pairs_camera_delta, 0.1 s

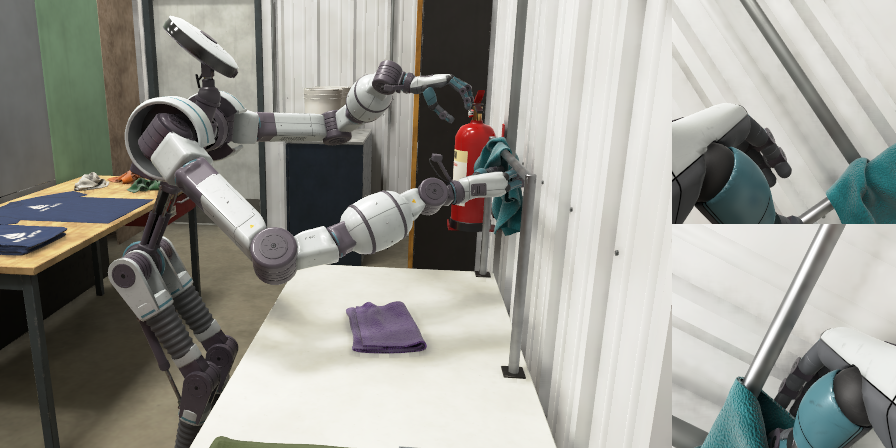R 477 -147 1679, 63 -34 70, 77 17 -61, 22, tips 21 37 153, 30 79 155, 6 79 155. L 378 -351 1864, 61 79 2, -74 55 39, 45, tips 21 -26 153, 30 -91 154, 6 -91 154. Base. Camera 1502, 0 -97 -26

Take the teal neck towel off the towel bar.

R: position x=+2 y=-2 z=+9 rotation rx=-0.4 ry=+0.4 rz=+0.0 grip=-1 thumb thumb_x=+0 thumb_y=+0 thumb_z=+0 index index_x=+0 index_y=+0 index_z=+0 middle middle_x=+0 middle_y=+0 middle_z=+0 | L: position x=+0 y=+0 z=+0 grip=+1 thumb thumb_x=+0 thumb_y=+0 thumb_z=+0 index index_x=+0 index_y=+0 index_z=+0 middle middle_x=+0 middle_y=+0 middle_z=+0 | base forward=+0 left=+0 turn_left=+0.0
